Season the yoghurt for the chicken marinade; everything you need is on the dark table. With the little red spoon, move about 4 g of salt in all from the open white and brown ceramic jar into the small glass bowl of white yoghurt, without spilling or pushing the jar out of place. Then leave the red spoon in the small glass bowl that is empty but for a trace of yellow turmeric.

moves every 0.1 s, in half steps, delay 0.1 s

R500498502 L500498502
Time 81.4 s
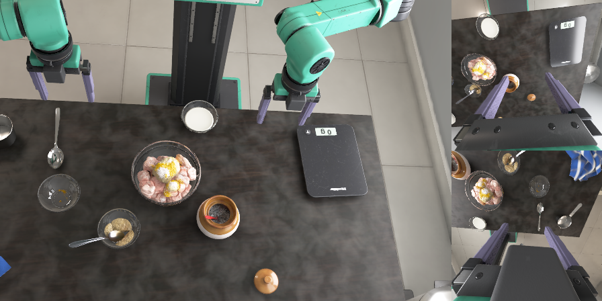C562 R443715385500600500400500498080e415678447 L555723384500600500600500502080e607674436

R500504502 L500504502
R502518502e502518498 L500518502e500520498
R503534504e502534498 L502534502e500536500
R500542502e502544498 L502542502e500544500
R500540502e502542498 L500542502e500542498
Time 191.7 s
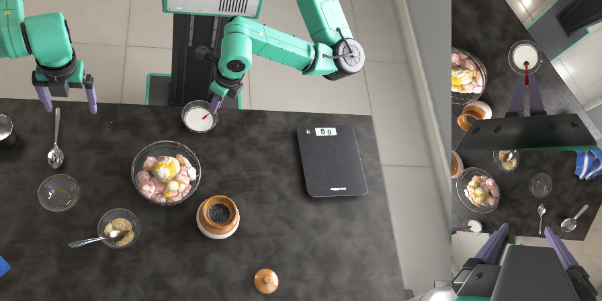C562 R443727385500600501400500498080e415689447 L523766416490599503554503584008e597728435

L500456498503502504500e510460484
L508446472506496509500e520444486
L517446442509492515500e521452494
L524450423507486517500
L527458416505478515500
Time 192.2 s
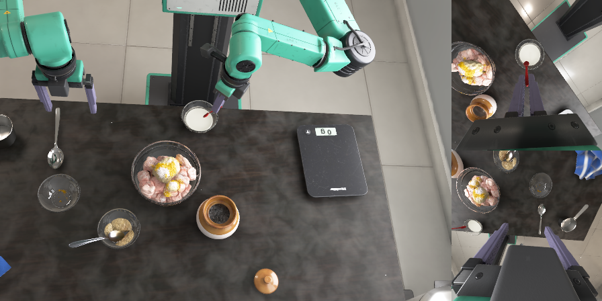C562 R443727385500600500400500498080e415689447 L524756409483598506552503585008e600719432

L526468414504474510500
L524478415501472506500
L524490413499470504500
L524496411498468502500
L521500409498468500500
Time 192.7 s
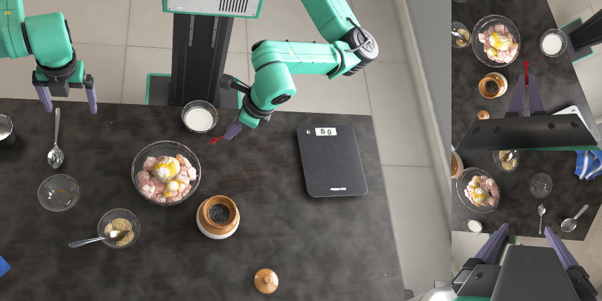C562 R443727385500600500400500498080e415689447 L530748386473596505530504595008e599715430

L519500410498470500500
L520500412496470501500
L520502413496470499500
L516510426498474498500
L513520443498478498500
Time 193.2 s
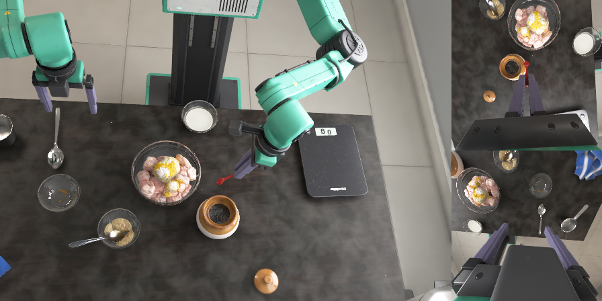C562 R443727385500600500400500498080e415689447 L535749361471596497502503600008e589711425

L509522460496484499500
L506520473496490499500
L504512487
hold
hold
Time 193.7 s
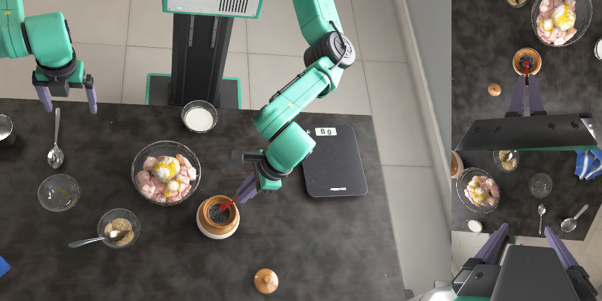C562 R443727385500600500400500498080e415689448 L537753350473596493489504599008e583711422

hold
L498518502502500488500
L494540501506500475500
L490548500505498471500
L488548500503498471500
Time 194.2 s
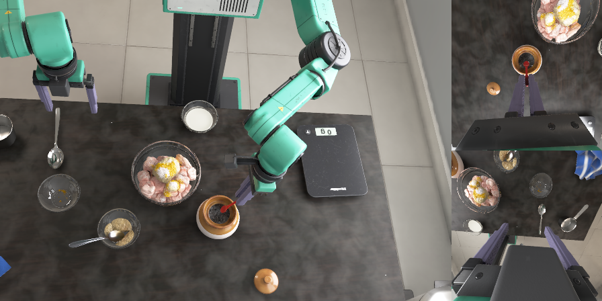C562 R443726385500600500400500498080e415689448 L537758350481598495490503599008e578710421

L488548500504500473500
L488548500503500479500
L490538502
L494526503498500500500
L498516502496500515500
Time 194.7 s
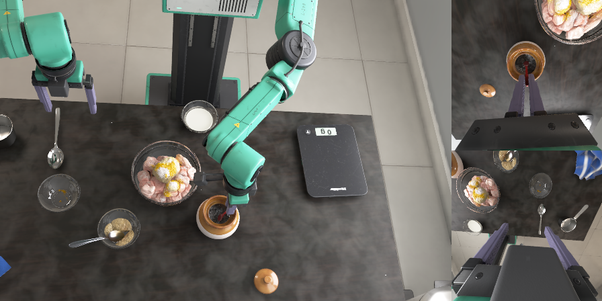C562 R443727385500600500400500498080e415689448 L533771349501600498490502599008e560710420

L501510504494500527500e569522503
L503506504493500532500
L501506504495500531500
L494506503494500527500
L492504501496500523500
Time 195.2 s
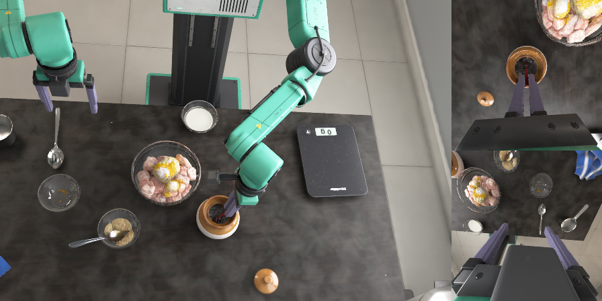C562 R443726385500600500400500498080e415689447 L532774349478597493489504599008e577717422

L494502501497500517500
L496502503498500511500
L499500504498500511500
L503498504496500515500
L505496503497500519500
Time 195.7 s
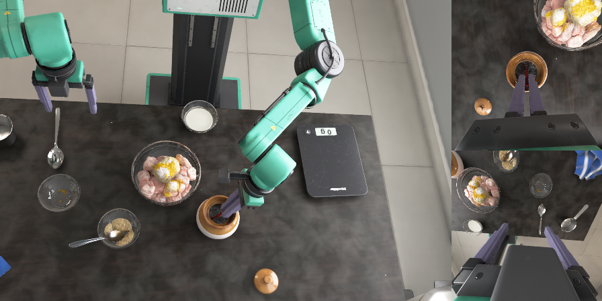C562 R443727385500600501400500498080e415689447 L531775349466594491488505599008e580720424

L505496503497502521500
L502496502497502519500
L500498502497500517500
L500498502497500517500
L501496504497500517500
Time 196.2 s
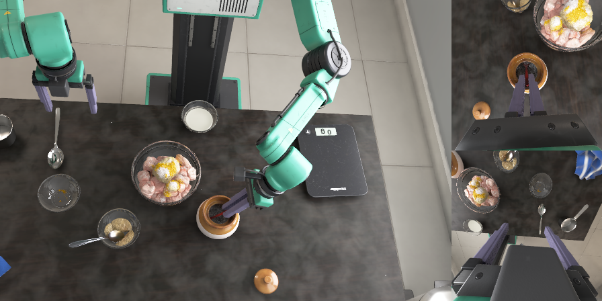C562 R443727385500600501400500498080e415689447 L531775349451586489488506599008e586723427

L503494504497500517500
L505494503497500517500
L509490503
L509488505
L511486504500500502500
